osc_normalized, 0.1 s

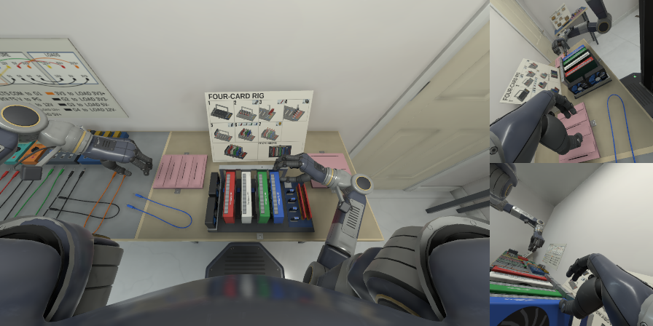R 375 -121 161, 15 83 -53, 38 45 81, 43, tips 15 15 125, 24 73 126, 6 73 125, -10 40 66, -21 39 60. L 350 332 208, 0 0 -100, -18 98 0, 37, tips 15 -21 124, 23 -73 126, 6 -73 126, -10 -40 66, -22 -39 59. Base. Head 0 57. Camera 101 0 645, 54 0 -84, 0 -100 0

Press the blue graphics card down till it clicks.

[0.030, 0.003, 0.000, 0.017, -0.046, -0.006, 0.42, 0.000, 0.010, -0.005, 0.000, 0.000, 0.000, 0.000, 0.000, 0.000, 0.000, 0.000, 0.000, 0.000, 0.000, 0.000, 0.000, 0.000, 0.000, 0.000, 0.000, 0.000, 0.23, 0.000, 0.000, 0.000, 0.000, 0.000, 0.000, 0.000, 0.000, 0.000, 0.000, 0.000, 0.000, 0.000, 0.000, 0.000, 0.000, 0.000, 0.000, 0.000, 0.000]
